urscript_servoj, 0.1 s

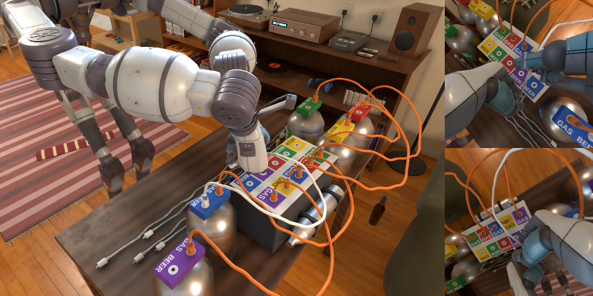R joints 109 18 -87 41 108 -84 84, 931 -57 291, -32 79 -52, 32 -43 -85, 11, tips 21 36 153, 23 80 155, 9 54 93. L joints 93 14 -66 72 57 -94 121, 858 -74 221, -5 -56 -83, -38 -76 53, 0, tips 20 -43 152, 24 -72 154, 9 -54 81. Torso joints 479. Base. Camera 1249 -584 781, -51 59 -63, 76 65 -1
servoj([1.9061, 0.3207, -1.5125, 0.7142, 1.8869, -1.4633, 1.4642]) # right
rq_move(232) # right
set_thumb([0.021, 0.036, 0.153]) # right
set_index([0.023, 0.080, 0.155]) # right
set_middle([0.009, 0.054, 0.093]) # right
servoj([1.6263, 0.2372, -1.1599, 1.2520, 0.9887, -1.6443, 2.1067]) # left
rq_move(255) # left
set_thumb([0.020, -0.043, 0.152]) # left
set_index([0.024, -0.072, 0.154]) # left
set_middle([0.009, -0.054, 0.081]) # left
set_torso([0.479])
set_base([0.000, 0.000, 0.0000])

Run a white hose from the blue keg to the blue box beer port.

rq_move(236) # right
set_thumb([0.021, 0.037, 0.153]) # right
set_thumb([0.025, -0.072, 0.141]) # left
set_index([0.030, -0.045, 0.142]) # left
set_middle([0.009, -0.055, 0.079]) # left
set_base([0.000, 0.000, 0.0001])
